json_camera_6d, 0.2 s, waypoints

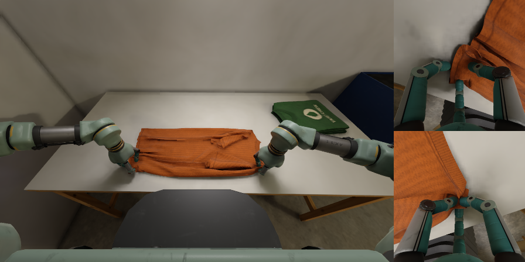R 292 169 608, 0 67 75, 50 64 -58, 5, tips 0 -12 144, 8 3 142, -10 5 143. L -306 158 626, 1 66 75, 49 -66 57, 40, tips 0 27 145, 25 -14 146, -25 -14 147. Base. Head 0 48. Camera 1388, 0 -67 -74
{"right": {"position": [0.292, 0.169, 0.608], "rotation": [0.864, -0.376, 0.334, 0.503, 0.645, -0.576], "gripper": 0.005, "thumb": [0.000, -0.012, 0.144], "index": [0.008, 0.003, 0.142], "middle": [-0.010, 0.005, 0.143]}, "left": {"position": [-0.306, 0.158, 0.626], "rotation": [-0.870, -0.367, 0.330, 0.494, -0.657, 0.570], "gripper": 0.040, "thumb": [0.000, 0.027, 0.145], "index": [0.025, -0.014, 0.146], "middle": [-0.025, -0.014, 0.147]}, "base": [0.000, 0.000, 0.000], "head": [0.001, 0.836]}

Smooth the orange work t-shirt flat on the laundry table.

{"right": {"position": [0.291, 0.170, 0.608], "rotation": [0.865, -0.368, 0.341, 0.502, 0.649, -0.572], "gripper": 0.008, "thumb": [0.000, 0.006, 0.133], "index": [-0.013, -0.008, 0.127], "middle": [0.013, -0.007, 0.127]}, "left": {"position": [-0.307, 0.163, 0.628], "rotation": [-0.870, -0.366, 0.331, 0.494, -0.646, 0.582], "gripper": 0.014, "thumb": [0.000, 0.018, 0.143], "index": [0.010, -0.006, 0.141], "middle": [-0.010, -0.006, 0.141]}, "base": [0.000, 0.000, 0.000], "head": [-0.001, 0.836]}
